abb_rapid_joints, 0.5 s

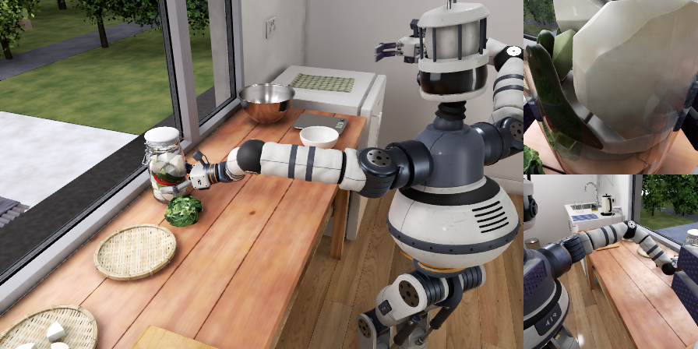R joints 146 42 57 82 26 -84 97, 333 -72 1228, -42 90 -7, 91 42 -4, 120. L joints 118 61 35 83 15 72 127, 493 647 883, 46 87 -18, 88 -47 0, 117. Torso joints 428. Camera -664 794 1572, 79 -33 -52, -39 -92 -2
T_ROB_R: MoveAbsJ [145.5,42.5,56.9,82.4,26.2,-83.8,96.8], vmax, fine, tool0;
T_ROB_R: g_MoveTo 120.0;
T_ROB_L: MoveAbsJ [118.2,60.8,34.9,83.0,14.9,71.6,127.0], vmax, fine, tool0;
T_ROB_L: g_MoveTo 116.6;
Set_torso [428.4];

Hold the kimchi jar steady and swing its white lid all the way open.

T_ROB_R: MoveAbsJ [141.9,38.9,58.9,84.5,25.8,-76.1,85.6], vmax, fine, tool0;
T_ROB_R: g_MoveTo 69.5;
T_ROB_L: MoveAbsJ [123.1,66.2,32.6,93.7,5.3,69.4,126.3], vmax, fine, tool0;
T_ROB_L: g_MoveTo 106.8;
